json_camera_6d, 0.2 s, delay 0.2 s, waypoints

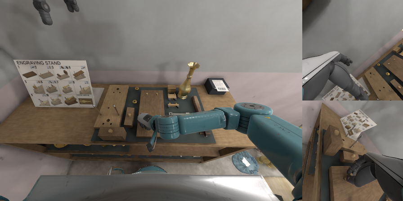R -33 136 534, -4 54 84, -69 -62 37, 4, tips 15 36 124, 24 54 126, 7 56 125. L -217 -217 244, 0 61 79, 0 79 -61, 96, tips 15 12 123, 21 -106 124, 4 -106 125. Base. Head 0 52. Camera 579, 0 -61 -79
{"right": {"position": [-0.033, 0.136, 0.534], "rotation": [-0.719, 0.566, -0.403, -0.694, -0.619, 0.368], "gripper": 0.004, "thumb": [0.015, 0.036, 0.124], "index": [0.024, 0.054, 0.126], "middle": [0.007, 0.056, 0.125]}, "left": {"position": [-0.217, -0.217, 0.244], "rotation": [1.000, 0.000, -0.001, 0.000, 0.789, -0.615], "gripper": 0.096, "thumb": [0.015, 0.012, 0.123], "index": [0.021, -0.106, 0.124], "middle": [0.004, -0.106, 0.125]}, "base": [0.000, 0.000, 0.000], "head": [-0.001, 0.909]}

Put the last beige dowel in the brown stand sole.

{"right": {"position": [-0.033, 0.144, 0.544], "rotation": [-0.719, 0.567, -0.402, -0.694, -0.619, 0.368], "gripper": 0.000, "thumb": [0.015, 0.042, 0.122], "index": [0.023, 0.052, 0.125], "middle": [0.007, 0.054, 0.124]}, "left": {"position": [-0.217, -0.217, 0.244], "rotation": [1.000, -0.001, 0.000, 0.001, 0.789, -0.615], "gripper": 0.096, "thumb": [0.015, 0.012, 0.123], "index": [0.021, -0.106, 0.124], "middle": [0.004, -0.106, 0.125]}, "base": [0.000, 0.000, 0.000], "head": [-0.004, 0.902]}
